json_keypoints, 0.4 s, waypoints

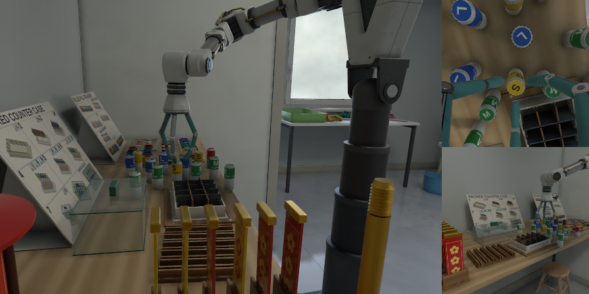R 503 -256 93, 0 0 -100, -66 75 0, 41, tips 0 -27 199, 23 14 200, -23 14 200. Base. Camera 618 742 349, -25 -95 -21, -97 25 2
{"arm": {"points": [503.0, -256.0, 212.8, 523.5, -279.4, 92.9, 483.2, -233.2, 92.6], "thumb": [0.0, -26.9, 199.3], "index": [23.3, 13.8, 199.9], "middle": [-23.4, 13.6, 199.7]}, "base": [0.0, 0.0, 0.000]}

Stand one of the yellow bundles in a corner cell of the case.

{"arm": {"points": [503.1, -256.5, 182.9, 523.6, -279.8, 63.0, 483.3, -233.6, 62.8], "thumb": [0.0, -27.0, 199.3], "index": [23.3, 14.0, 199.9], "middle": [-23.5, 13.7, 199.6]}}
